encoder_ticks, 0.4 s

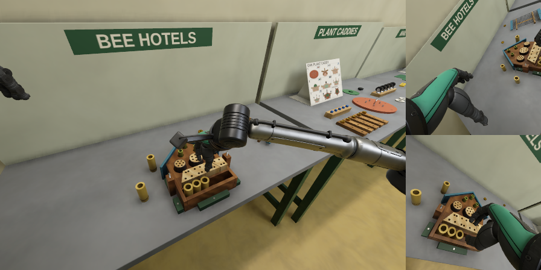R joints 83 43 -79 120 50 -78 64, 475 -44 169, 2 1 -100, 97 23 2, 32, tips 15 23 124, 24 70 125, 6 70 125, -10 40 66, -22 39 59. L joints 107 85 -61 117 94 -91 24, 410 334 395, 0 0 -100, -99 16 0, 96, tips 15 12 123, 21 -106 124, 4 -106 125, -13 -107 122, -28 -104 102. Torso joints 272. Base. Head -5 31. Camera 132 -5 522, 80 -8 -59, -9 -100 1
2993,2536,1149,3416,2613,1155,2781,32,15,23,124,24,70,125,6,70,125,-10,40,66,-22,39,59,3263,3011,1352,3378,3121,1011,2326,96,15,12,123,21,-106,124,4,-106,125,-13,-107,122,-28,-104,102,272,0,0,2048,1990,2397

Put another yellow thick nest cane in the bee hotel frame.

2993,2538,1149,3416,2613,1156,2780,33,15,23,124,24,70,125,6,71,125,-10,41,66,-21,39,59,3263,3008,1352,3379,3120,1010,2328,96,15,12,123,21,-106,124,4,-106,125,-13,-107,122,-28,-104,102,272,2,-51,2120,1989,2397
